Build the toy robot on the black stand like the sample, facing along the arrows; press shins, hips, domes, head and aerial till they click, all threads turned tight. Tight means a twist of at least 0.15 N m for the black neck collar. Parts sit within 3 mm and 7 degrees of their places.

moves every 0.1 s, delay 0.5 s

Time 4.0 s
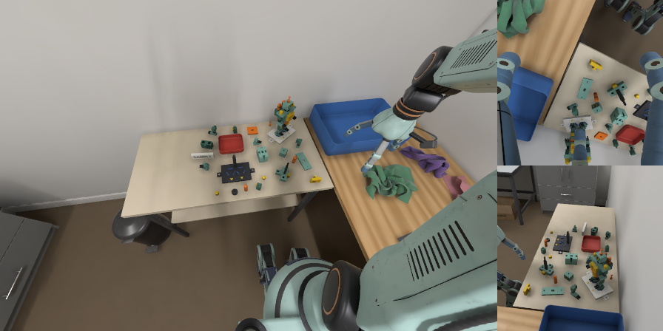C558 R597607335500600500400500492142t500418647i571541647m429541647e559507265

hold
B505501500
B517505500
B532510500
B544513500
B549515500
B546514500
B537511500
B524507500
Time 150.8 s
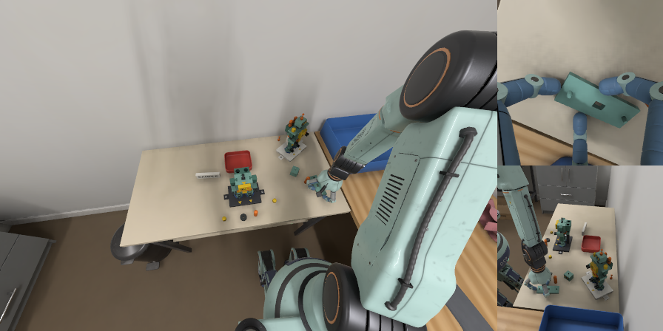C558 R580674327500600500471500596046t500469632i527515633m473515633e568529301

Rt500504499i491496495m509496495
Rt500506498i489495495m511495495
hold
hold
R500499500
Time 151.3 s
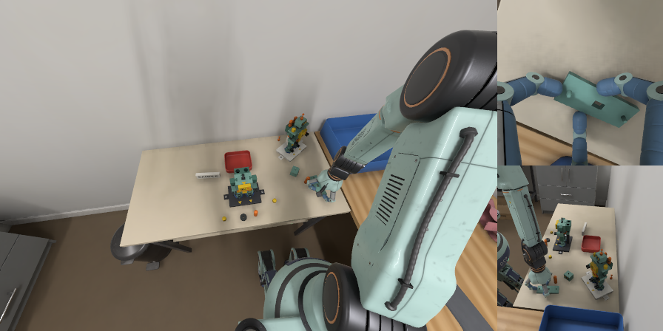C558 R580674327500600500471500596045t500468633i526514633m474514633e568529300

R500491500
R500481500
R498468499500499500500
R494457499500497500500
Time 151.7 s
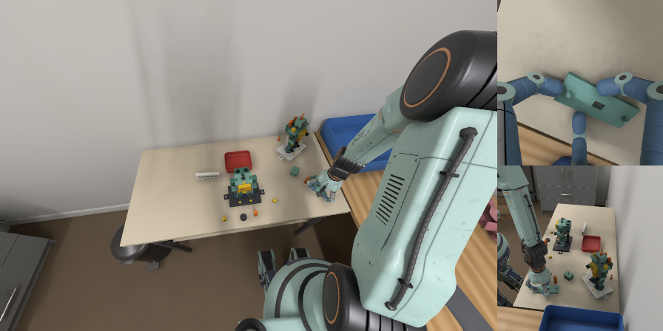C558 R580674327500600500471500596043t500470633i526513633m474513633e568529300

R486453499500493500500
R478455499500489500500i488497495m511497495
R469460499499484500500
R463466498499481500500
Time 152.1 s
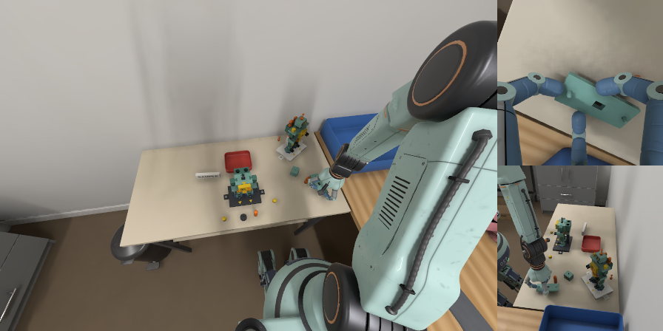C558 R580666327500600500470500596043t500471633i526513633m474513633e566523294

R458470498500479500500t500503499
R455473498500477500500i488497494
R453476498499475500500
R452478499499475501500m512497495
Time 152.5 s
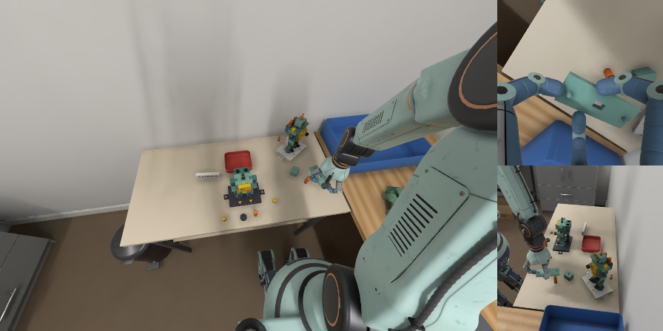C558 R571647326501600500455500589043t500471633i526513633m474513633e558512278

R451480499499475501500
R450482498499474501500
R450486498499474501500m512498494
R448488498500473501500
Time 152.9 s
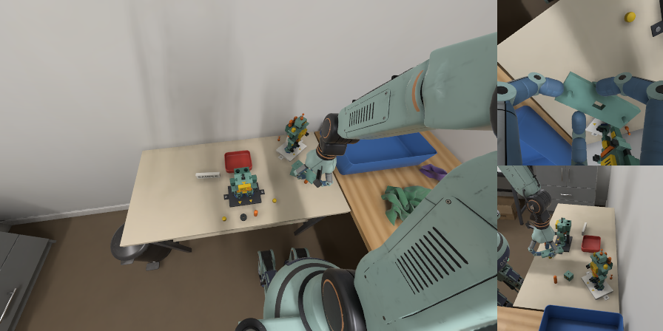C558 R550633325502600500425501566043t500471633i526513633m474513633e552507266

R447491498500473501500
R448493499499474501500i488498494
R451495499499475500500
R458497499499478500500
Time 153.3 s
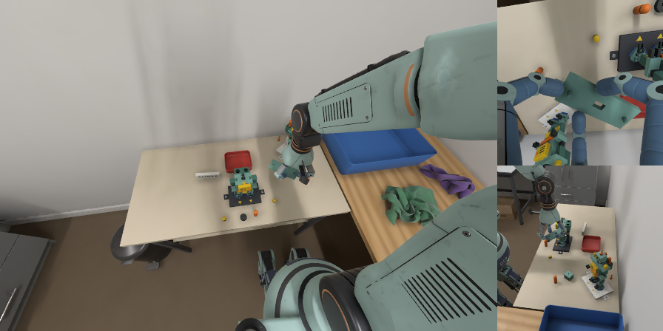C558 R531626324502600500407502537043t500471633i526513633m474513633e549506261

R471505499499485501500
R485511500500492501500
R494509500500497501500
R499503500500499501500t500502499
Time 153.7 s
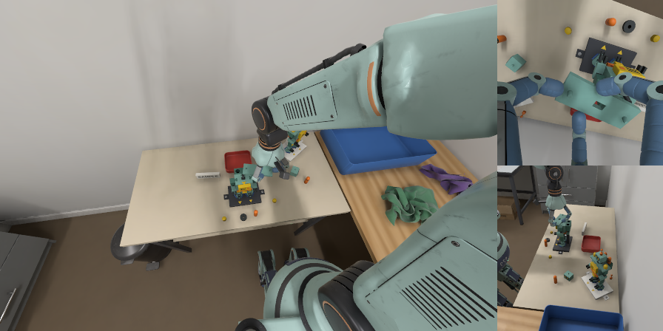C558 R507623323503600501400503494043t500471633i526513633m474513633e545507264

R500500500i487498494
hold
hold
R501501501i488498494
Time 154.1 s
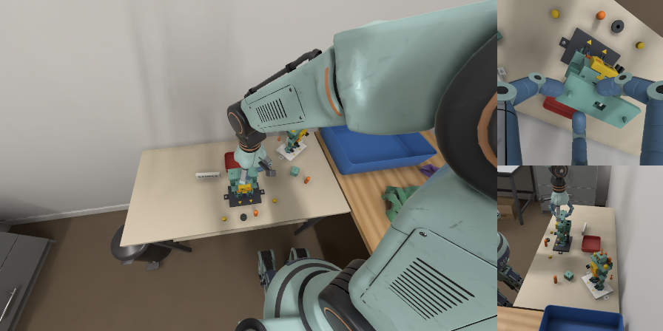C558 R501626322502600500401502483043t500471633i526513633m474513633e541508268

R501503501m512498494
R501508500m513498494
R500514500t500501500i487498494
R500515500
R500514500
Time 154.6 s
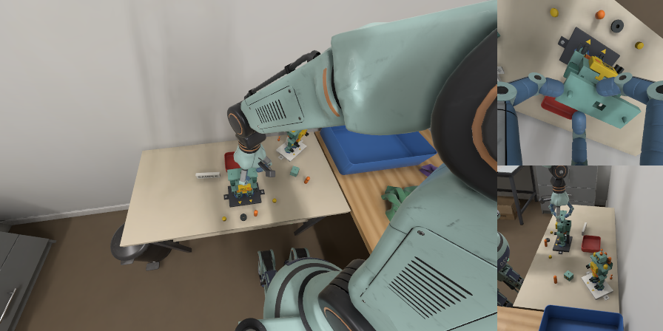C558 R501626323502600501401502483043t500471633i526513633m474513633e541508268

R500510500m513499494
R500507500
R500505500
R500505500
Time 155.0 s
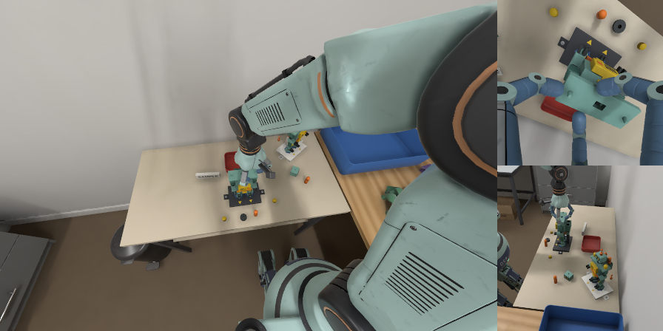C558 R501630323502600501401502483043t500471633i526513633m474513633e539510270

R500503500
R500501500
hold
hold
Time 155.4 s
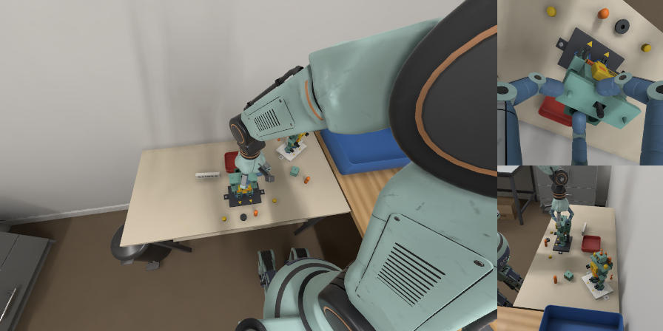C558 R501634323502600501401502483043t500471634i526513633m474513633e538511272

Ri493499498m507499498
Rt500500501i499500500m501500500
Rt500498500i502501500m498501500
Rt500495501i504502502m496502502
Rt500492505i507504506m493505507
Ri505504505m495504505
R500500500t500497503
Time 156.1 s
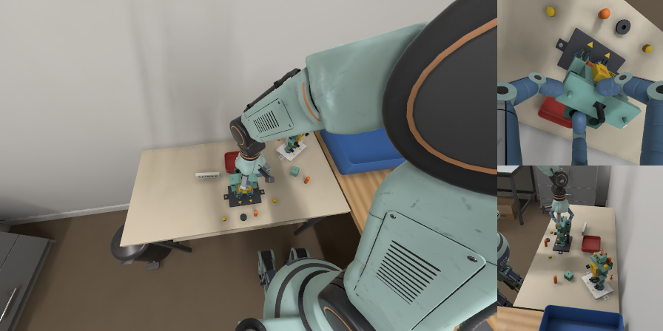C558 R501635323502600501401502483043t500471633i526513633m474514633e538511273

hold
Ri501502501m499501501
Rm499502501
Ri501502502
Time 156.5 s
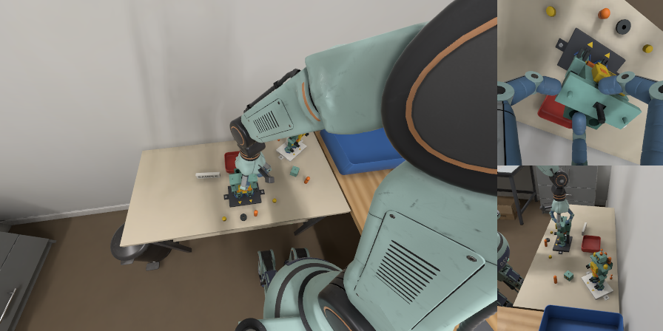C558 R501635323502600501401502483055t500465637i531516637m469517637e538511273

Rm499502501
hold
R499501500500500499500i501502501
hold
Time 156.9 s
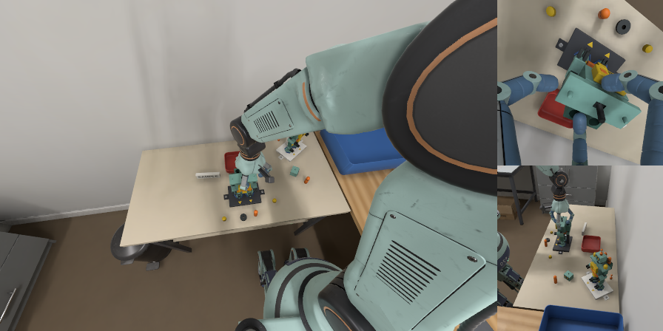C558 R501635323502600501401502483057t500464638i532518638m469518638e538511273

Ri501503501m499501501
R500499500
R500494500m498501501
R500490500i501500500m499500500
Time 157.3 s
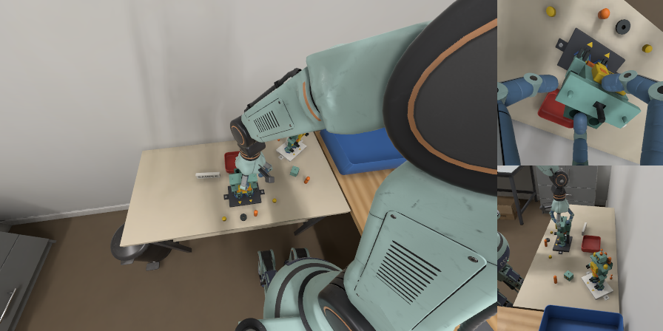C558 R501635323502600501401502483057t500464638i532518638m468519638e538511273

R500489499i500499499m500499499
R500492500i500498499m501499499
hold
hold
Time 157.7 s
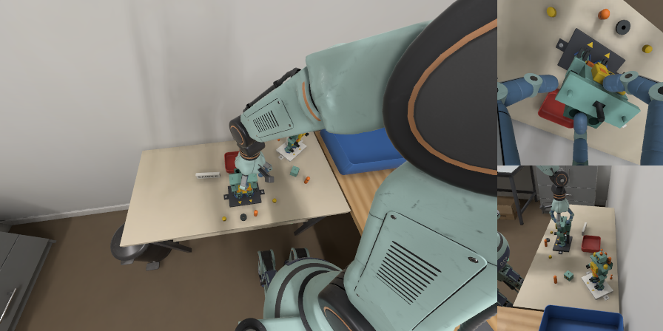C558 R501633323502600501401502483059t500464638i532520639m467519639e538510272

hold
Rt500497502i501501502m498501502
Rt500487507i510506507m490506507
Rt500471510i520512509m480512509
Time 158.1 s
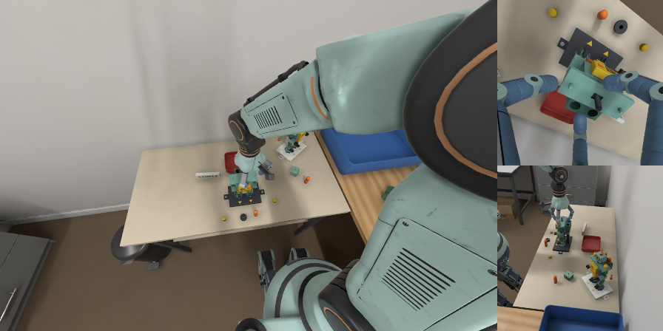C558 R501630323502600501401503483058t500464638i532518638m468519638e539510270

Rt500463506i533519506m468519506
Rt500473502i525514503m475514503
Ri519511499m481511499
Rt500493498
Rt500495499
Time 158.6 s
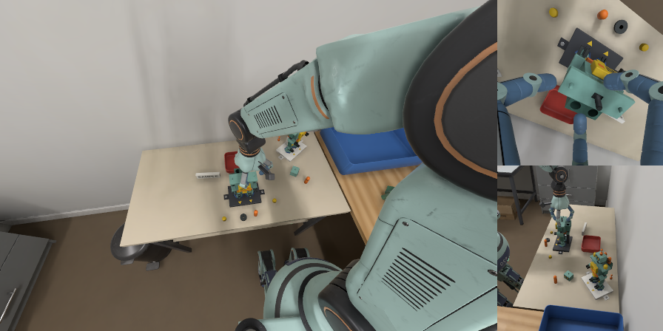C558 R501630323502600501401503483073t500455643i538522643m461522643e539510270

hold
hold
R499495495500496500500
R497488489500492501500
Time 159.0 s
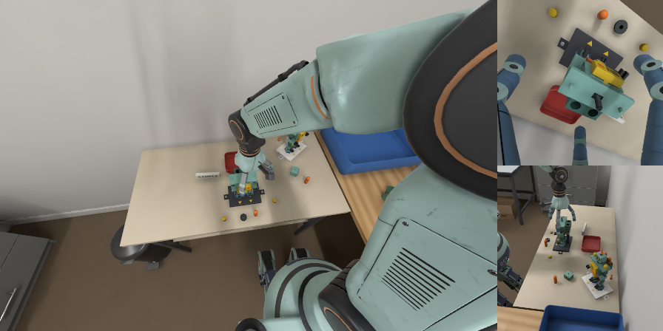C558 R501630323503600501401503483142t500422647i571541647m429541647e539510270

R495480481499487501500
R494475475499481500500
R492476467499475500500
R490481461499471501500
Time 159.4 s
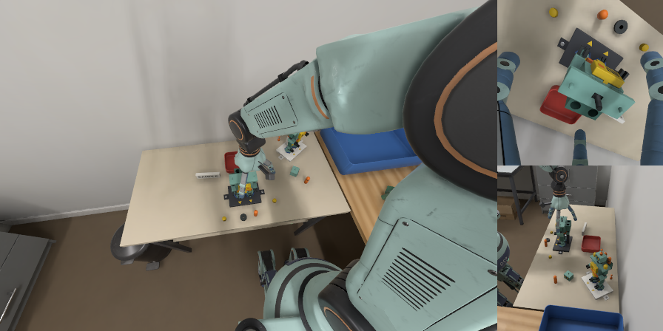C558 R501630322502600501402503481142t500418647i572541647m428541647e540509269

R489498460499470501500
R490517463499472501500
R493534477499482501500
R497545490499492501500
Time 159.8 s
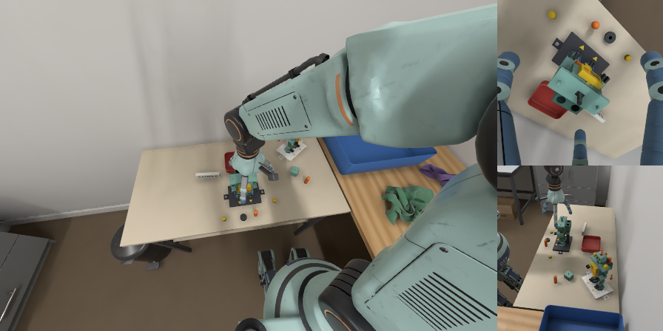C558 R499621313502600501409502460142t500418647i572541647m428541647e545505259

R499548498
R500548500
R500548500
R501548500
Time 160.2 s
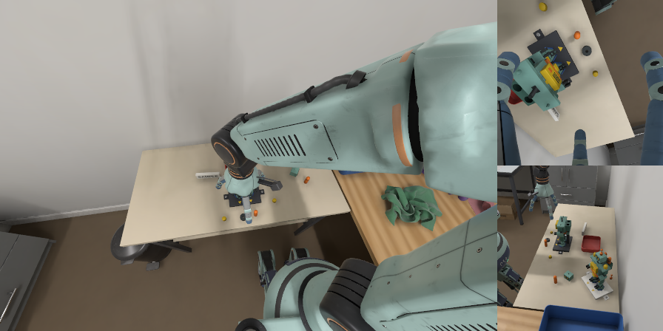C558 R495623297500600501433501426142t500418647i572541647m428541647e546505257

R501546500
R500540500
R500528500
R500518500
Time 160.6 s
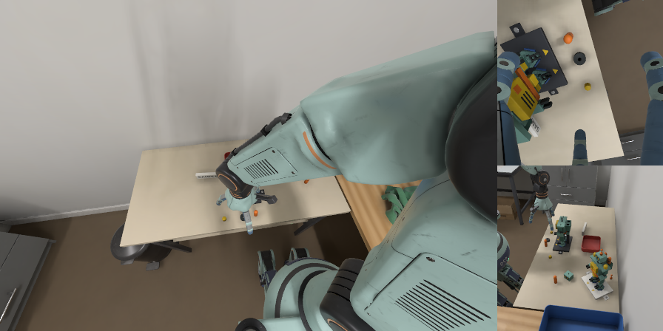C558 R494647295500600499436500423142t500418647i572541647m428541647e533510269

R500508500
hold
hold
R500500501500500499500t500506500i494497500m506497500
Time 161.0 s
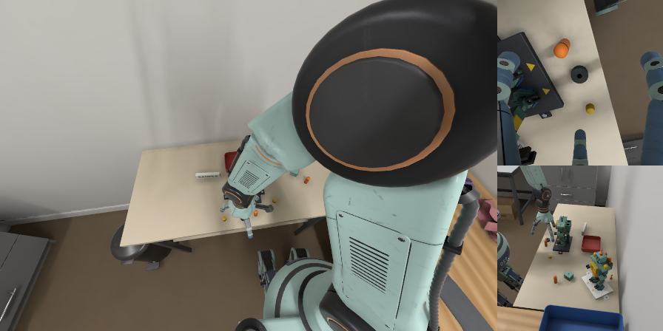C558 R494663295500600499436499423142t500418647i572541647m428541647e522519281

Rt500512500i489494500m511494500
R500500500500500500500t500512500
Rt500509500i492495499m508495499
Rt500506499i491495499m509495499
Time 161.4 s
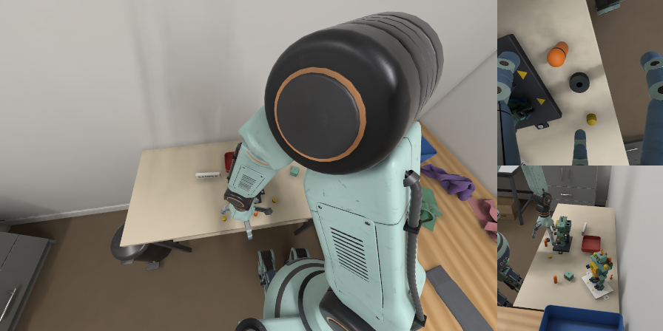C558 R494666295499600499436499424142t500418647i572541647m428541647e520521282

Rt500505500i491495500m509494500
Rt500505500i490494500m510494500
Rt500507500i490494500m510494500
Rt500508500i490494500m510494500
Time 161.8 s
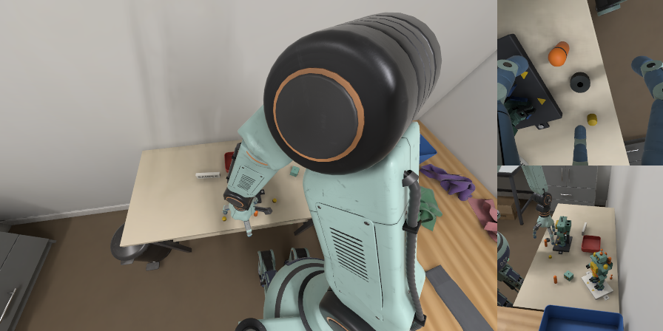C558 R494666295500600499436500424123t500431647i560535647m440535647e520521282

Rt500508500i490494500m510494500
Rt500508500i490494500m510494500
Rt500508500i490494500m510494500
Rt500508500i490494500m510494500
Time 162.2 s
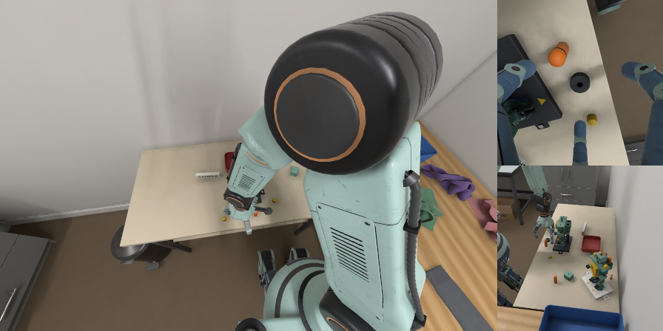C558 R494666295500600499436500424100t500438647i548528647m452528647e520521282

Rt500511500i495497500m505497500
Rt500512500i495497500m505497500
Rt500512500
Rt500503500i494497499m506497499
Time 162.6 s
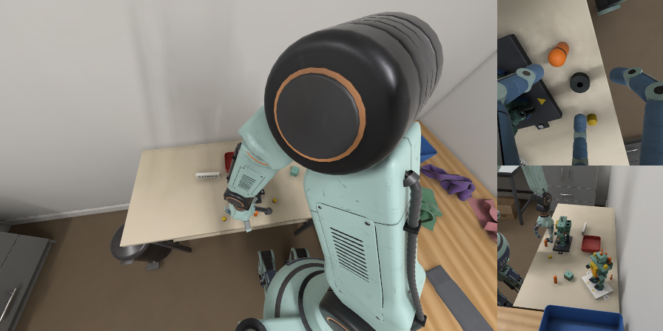C558 R494666295500600499436500424075t500448647i536521647m464521647e520521282

Rt500512496i481489493m518489493
R500501500t500505499i495497499m505497499
R500506500t500514496i488493495m512493495
R500511500t500498502i510506503m490506503
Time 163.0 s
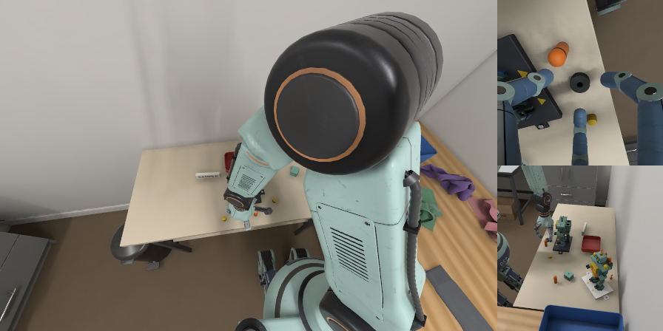C558 R494666295500600499436500424057t500460647i530517647m470517647e520521282

R500513500t500496502
R500510500
R500506500
hold
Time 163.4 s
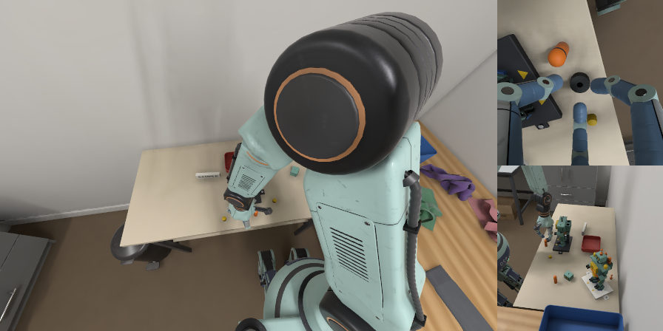C558 R494667295500600500436500424033t500470645i519511644m481511644e519522283

hold
hold
Rt500512500i490494500m510495500
hold
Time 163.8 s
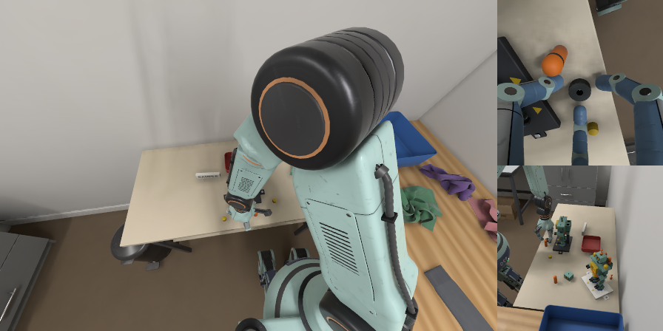C558 R494672295500600499436499424048t500468647i527516646m472516646e517525286

Rt500512500i490494500m510494500
Ri496498500
Rt500505500i496498500m504498500
Rt500502499i498499499m501499499
Rt500505497i494496497m505497497
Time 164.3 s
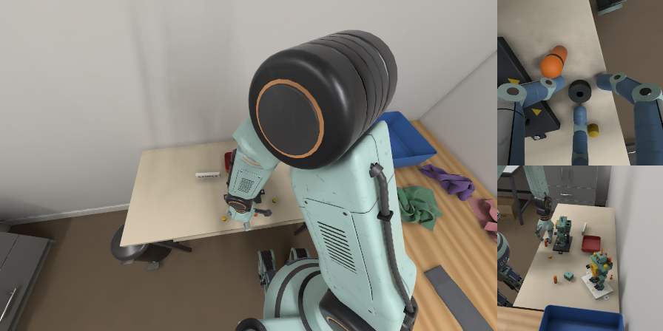C558 R494672295500600499436499424034t500476647i522513647m478513646e517525286

Rt500507496i490494495m510494495
Rt500506498i493495497m508496497
Rt500505498m507496497
Ri493496497
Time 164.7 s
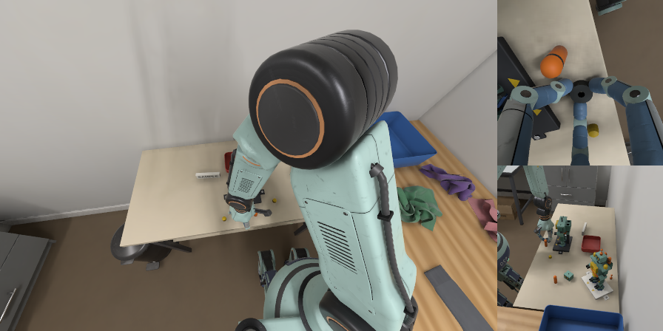C558 R494672295500600499436499424024t500482647i518511647m482511647e517525286

hold
hold
R500490500
R500479500
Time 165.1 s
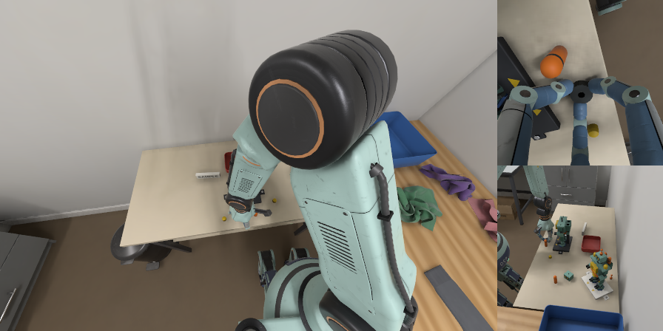C558 R494672295500600499436499424023t500482646i517510646m483510646e517525286

R500467500
R500456500
R500450501500498500500i492495496
R500449504500494500500t500507497i491495495m508496496
R500449511499486499500i490494495m509495496
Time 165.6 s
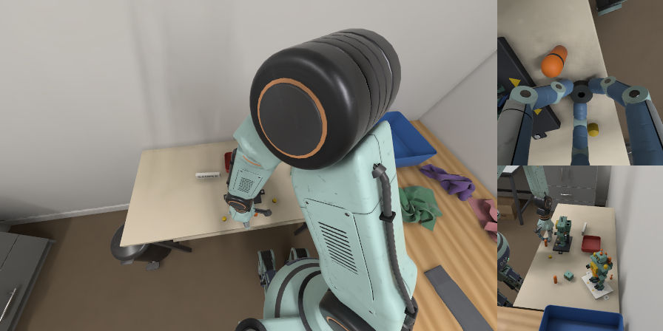C558 R494669295500600500436500424023t500482646i517510646m483510646e520522283

R500451517499478499500t500508497i489494495m510495496
R500454524500471499500
R500459528500466499500
R499468530499463499500
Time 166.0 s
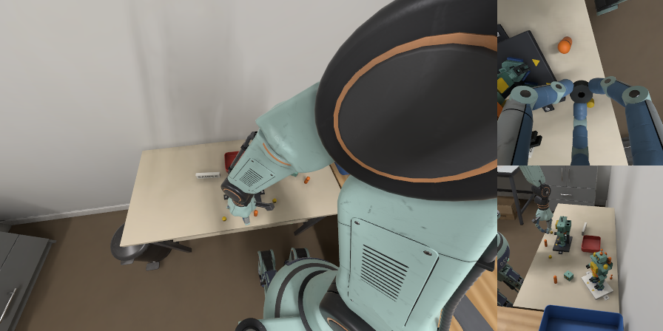C558 R494647296500600501439500421022t500482646i517510646m483510646e533510269

R500479531500462499500
R500488531500462499500
R500495528500465499500
R500504520500476500500
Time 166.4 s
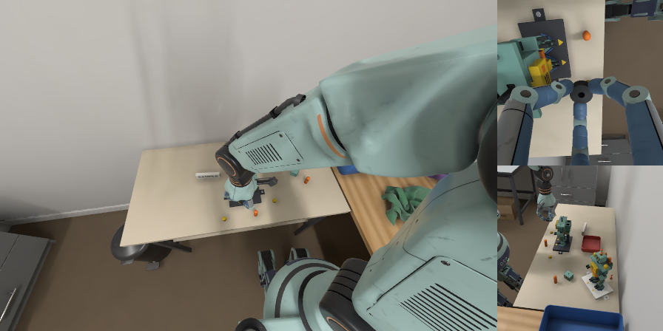C558 R494626306500600500475500403022t500483646i517510646m483510646e543506261

R500511511500486500500
R501509505t500506497i491494496m509496496
R500503502501498500500t500505498i493495497m507497497
hold
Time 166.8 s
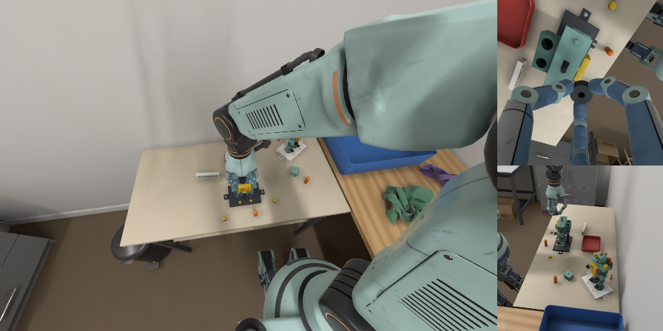C558 R494620319502600500530499405022t500483646i517510646m483510646e541508265

Rm507497497
hold
R500502500
R500504500
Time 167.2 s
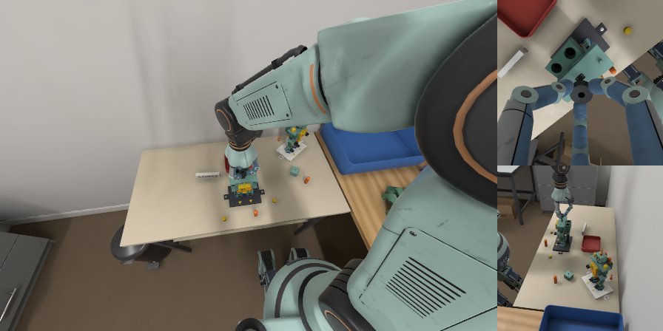C558 R494623322502600500542499409022t500483646i517510646m483510646e539509268

R500505500
R500506500
R500508500
R500509500
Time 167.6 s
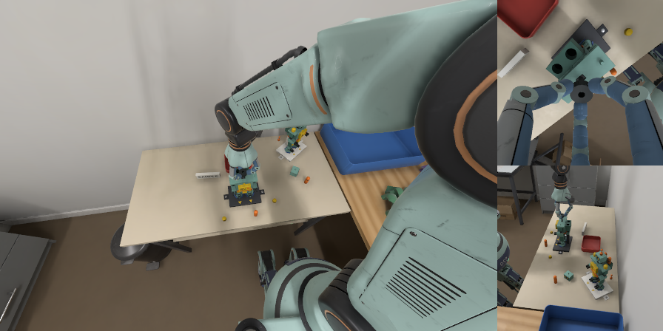C558 R494624322502600500543500410022t500482646i517510646m483510646e539509268

R500510500
R500509500
R500506500
Ri492496496
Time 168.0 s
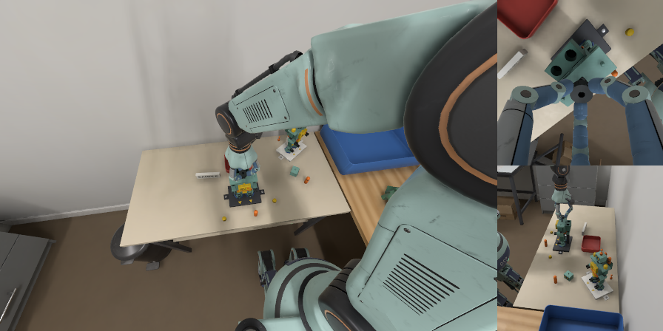C558 R494627322502600500543499409022t500482646i517510646m483510646e538510270

Ri490496496m507496497
Rt500507497i489495495m508496496
R500501500500503500500t500509495i486493493m512494494
R500501500500517500500t500514493i481490489m518490490
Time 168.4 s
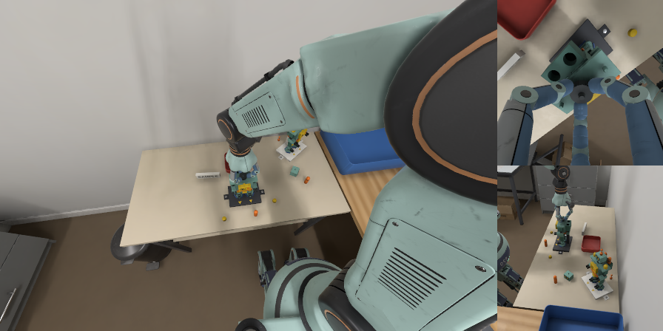C558 R494630322502600500542500409022t500482646i517510646m483510646e537510271

R501501500500532500500t500514493i480489489
R501501500500544500500
R501501500500550500500i480489489m518490490
R501501500500552500500
R501501499500552500500
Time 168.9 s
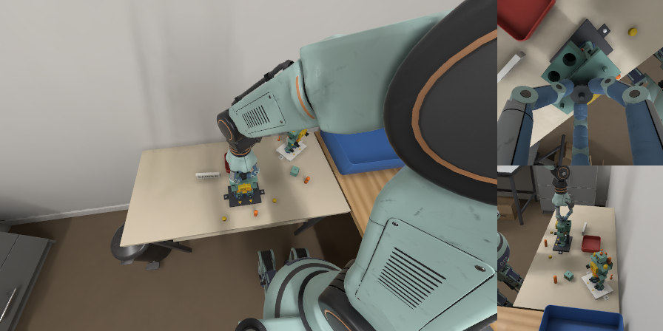C558 R494630322501600500533500406021t500483646i517510646m484510645e537510271

R501501499500553500500
R501501499500553500500
R500501499500553500500
R500501499500553500500
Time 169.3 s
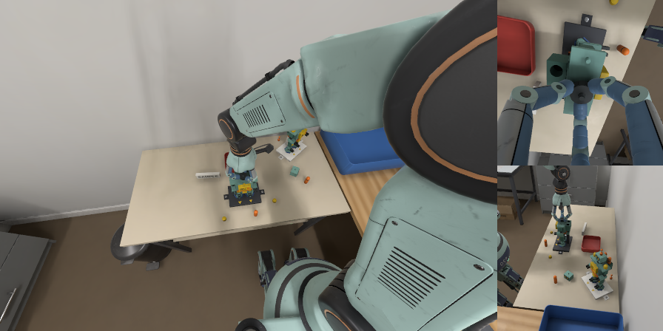C558 R494630322501600500463500407021t500483646i517510646m484510645e537510271

R500501499500552501500
R500501499500552501500
R500501499500552500500
R499501499499553500500
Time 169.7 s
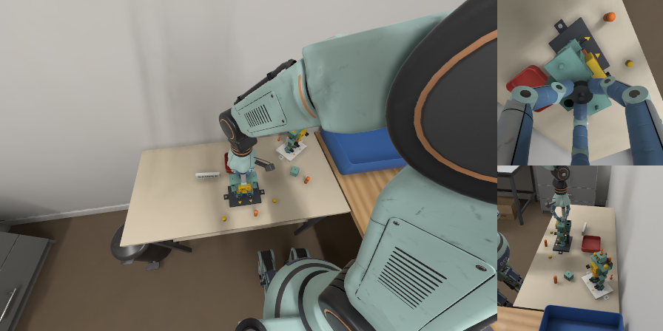C558 R495630322501600499408500462021t500483646i517509646m484509645e537510271

R499501499499552500500
R499501499500552500500
R499501499500552500500
R499501499500553501500
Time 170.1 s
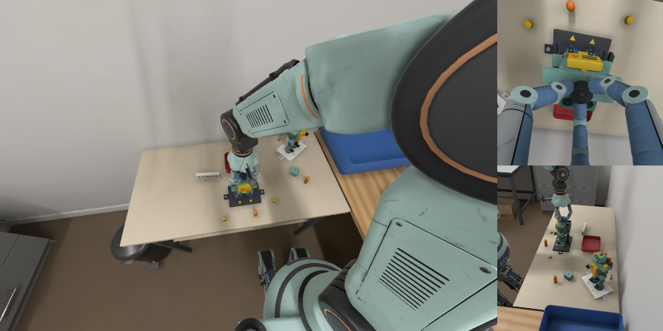C558 R495630321500600500412500548021t500483646i517509646m484509645e538510271

R499501500500553500500
R499501500500553500500
R499501500500553500500
R499501500500552500500
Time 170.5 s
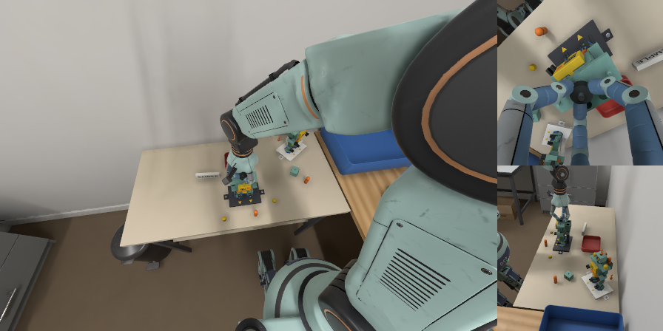C558 R494630321499600500471500596021t500483646i516510646m484509645e538510271

R499501500500552500500
R499501500500552500500
R499501501500553500500
R499501501500553500500
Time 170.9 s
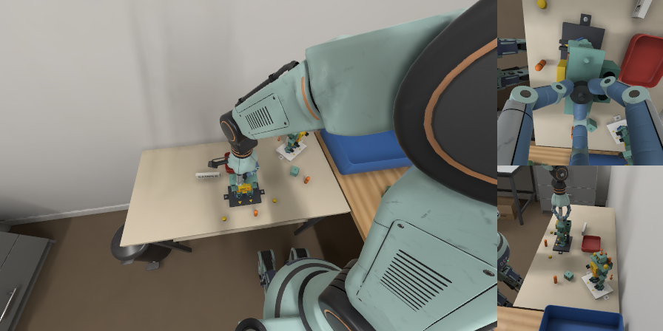C558 R494630321499600501540500592021t500483646i517509646m484509645e538510270

R499501501500553500500
R500501501500552500500
R500501501500547500500
R500501501500539500500m519492490
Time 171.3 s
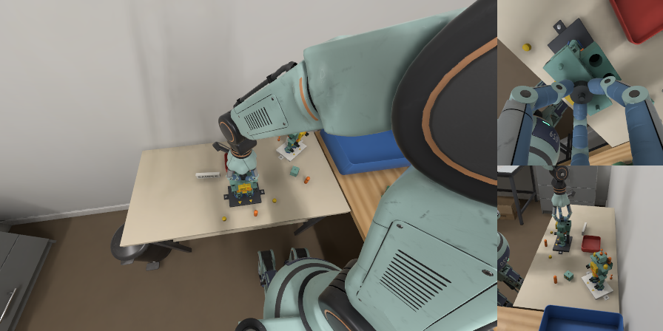C558 R494630321500600501596500527021t500483646i517509646m484509645e537510271

R500501500500523500500
R500501500500509500500
hold
hold
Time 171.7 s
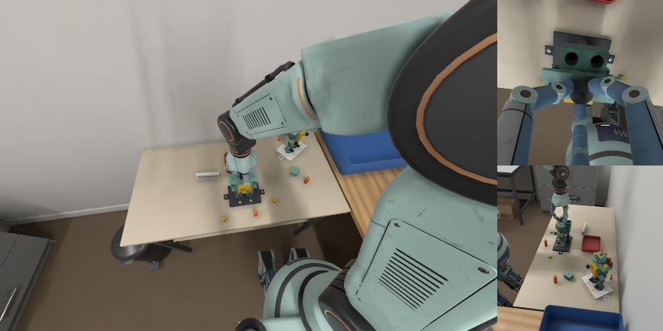C558 R494630322501600501593500463021t500483646i517509646m484509645e537510271

Rt500511495i484492492m514493493
Rt500504499i494497498m505498498
Rt500499500i501500500m499501500
Rt500497500i503501500m497502500
